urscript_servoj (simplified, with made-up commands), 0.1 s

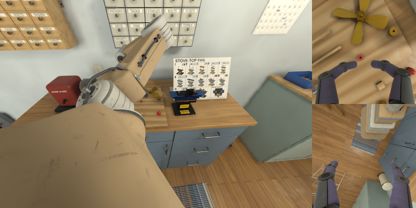R joints 134 27 -94 120 -84 41 94, 295 -181 255, 0 0 -100, 0 100 0, 126, tips 0 -74 146, 0 74 147. L joints 117 32 102 107 64 -1 -101, 207 650 65, 22 14 -96, 63 -78 3, 30, tips 0 23 130, 0 -23 131. Torso joints 539. Base. Head 65 42. Camera 53 78 520, 31 67 -67, 91 -42 0
right: servoj([2.3368, 0.4646, -1.6439, 2.0884, -1.4580, 0.7149, 1.6426])
right: rq_move(0)
right: set_thumb([0.000, -0.074, 0.146])
right: set_index([0.000, 0.074, 0.147])
left: servoj([2.0335, 0.5561, 1.7722, 1.8666, 1.1195, -0.0192, -1.7583])
left: rq_move(194)
left: set_thumb([0.000, 0.023, 0.130])
left: set_index([0.000, -0.023, 0.131])
set_torso([0.539])
set_base([0.000, 0.000, 0.0000])
set_head([1.1344, 0.7348])

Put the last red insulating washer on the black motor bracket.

right: servoj([2.3365, 0.4643, -1.6451, 2.0873, -1.4584, 0.7143, 1.6407])
left: servoj([1.9912, 0.5695, 1.8030, 1.8653, 1.0860, -0.0614, -1.7487])
set_base([0.000, 0.000, -0.0002])
